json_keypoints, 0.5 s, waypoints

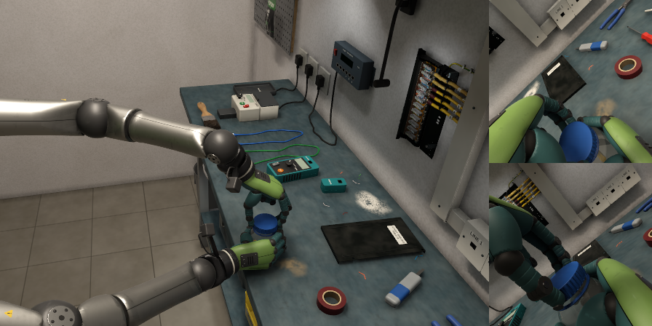R 768 137 58, 45 88 -15, 89 -43 13, 34, tips 15 15 123, 21 68 124, 4 61 125, -13 66 121, -28 88 110. L 754 114 105, 0 0 -100, -100 6 0, 48, tips 18 -14 124, 23 -78 125, 6 -76 125, -10 -43 56, -22 -42 51. Camera 554 -650 784, 16 82 -55, 99 -17 3
{"right": {"points": [714.1, 31.1, 75.9, 743.8, 148.5, 54.0, 792.1, 125.1, 61.2], "thumb": [14.5, 15.2, 122.8], "index": [20.7, 67.6, 124.2], "middle": [3.8, 61.2, 124.8], "ring": [-12.6, 66.4, 121.3], "little": [-27.7, 87.9, 109.6]}, "left": {"points": [754.8, 113.6, 224.5, 720.2, 115.7, 104.6, 788.5, 111.4, 104.4], "thumb": [17.9, -13.6, 124.3], "index": [22.6, -78.1, 125.3], "middle": [5.7, -76.1, 125.0], "ring": [-10.2, -42.5, 55.8], "little": [-22.1, -42.0, 50.9]}}

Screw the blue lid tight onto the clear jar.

{"right": {"points": [714.2, 31.5, 75.4, 750.5, 145.7, 54.4, 785.6, 128.7, 59.6], "thumb": [14.6, 37.7, 120.7], "index": [20.6, 55.4, 121.6], "middle": [4.3, 52.1, 120.7], "ring": [-11.3, 59.5, 119.2], "little": [-27.7, 89.0, 109.6]}, "left": {"points": [756.1, 113.0, 222.0, 740.5, 135.5, 102.1, 770.8, 91.0, 101.9], "thumb": [18.7, -57.6, 110.3], "index": [20.9, -54.8, 120.3], "middle": [5.7, -55.9, 118.3], "ring": [-10.6, -42.1, 56.2], "little": [-21.7, -42.0, 50.9]}}
